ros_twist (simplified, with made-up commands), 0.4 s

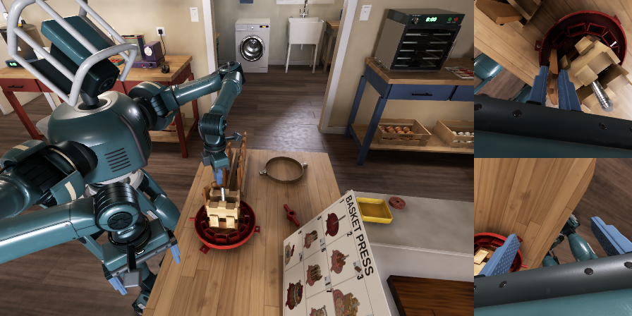R 385 -272 1003, 1 1 -100, -57 -82 -1, 106. L 368 90 959, 0 0 -100, 71 -70 -1, 16. Base. Camera 665 -440 1504, -31 73 -61, 93 38 -2

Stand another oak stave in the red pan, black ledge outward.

right_twist: {linear: {x: 0.000, y: 0.000, z: 0.000}, angular: {x: 0.00, y: 0.00, z: 0.00}}
right_gripper: {position: 0.106}
left_twist: {linear: {x: -0.019, y: 0.072, z: 0.050}, angular: {x: 0.00, y: -0.01, z: 0.21}}
left_gripper: {position: 0.016}
cmd_vel: {linear: {x: 0.000, y: 0.000}, angular: {z: 0.000}}
